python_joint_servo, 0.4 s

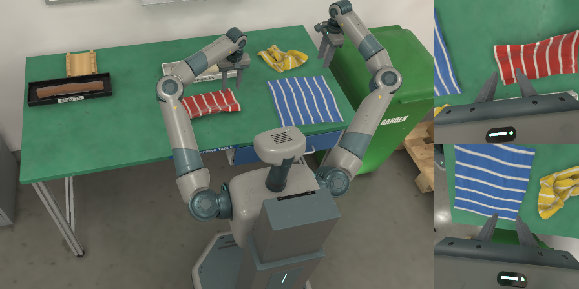R joints 130 44 -110 67 -68 108 -69, 640 -430 1020, 0 0 -100, 100 1 0, 50. L joints 115 10 -90 74 -68 101 -114, 623 -4 951, 0 0 -100, 0 100 0, 50. Torso joints 443. Base. Camera -575 408 2195, 58 -18 -80, -23 -97 5
right.servo_j([2.271, 0.767, -1.927, 1.162, -1.178, 1.892, -1.208])
right.gripper.move(0.050)
left.servo_j([2.003, 0.182, -1.566, 1.299, -1.182, 1.760, -1.982])
left.gripper.move(0.050)
torso.move(0.443)
base.move(0.000, 0.000, 0.000)

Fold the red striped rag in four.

right.servo_j([2.270, 0.767, -1.927, 1.164, -1.178, 1.892, -1.205])
left.servo_j([1.932, 0.224, -1.591, 1.410, -1.233, 1.686, -1.936])
